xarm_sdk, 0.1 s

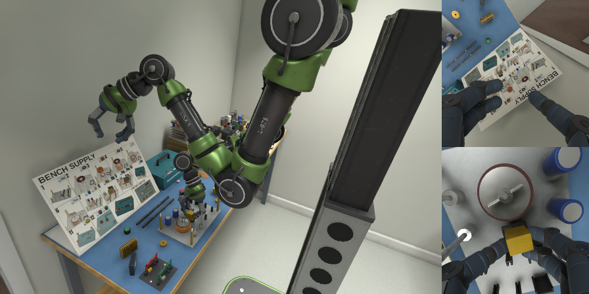R 385 44 841, 7 2 -100, 99 -14 6, 15, tips 0 -14 141, 12 22 146, -12 13 144. L 533 268 1242, 37 4 -93, 64 71 29, 31, tips 0 25 145, 12 -23 146, -12 -23 146. Base. Camera -1 706 1556, 35 -82 -46, -89 -44 9
right.set_servo_cartesian([384.8, 43.6, 840.9, 176.3, -1.7, 82.3])
right.set_gripper_position(101)
right.move_thumb(0.0, -14.4, 141.3)
right.move_index(11.5, 22.1, 146.4)
right.move_middle(-11.5, 13.4, 144.0)
left.set_servo_cartesian([533.4, 268.2, 1242.4, 162.7, 13.8, 133.7])
left.set_gripper_position(207)
left.move_thumb(0.0, 24.5, 145.1)
left.move_index(11.5, -23.4, 146.4)
left.move_middle(-11.5, -23.3, 146.2)
base.move(0.0, 0.0, 0.0)

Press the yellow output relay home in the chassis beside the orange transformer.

right.set_servo_cartesian([382.7, 43.3, 829.5, 176.5, -1.6, 82.4])
right.set_gripper_position(1)
right.move_thumb(0.0, 14.9, 124.8)
right.move_index(11.5, -9.4, 133.0)
right.move_middle(-11.5, -7.7, 134.1)
left.set_servo_cartesian([534.4, 268.6, 1242.2, 162.8, 13.7, 133.7])
left.set_gripper_position(206)
left.move_thumb(0.0, 24.8, 145.0)
left.move_index(11.5, -23.0, 146.3)
left.move_middle(-11.5, -23.4, 146.1)
base.move(0.0, 0.1, 0.0)
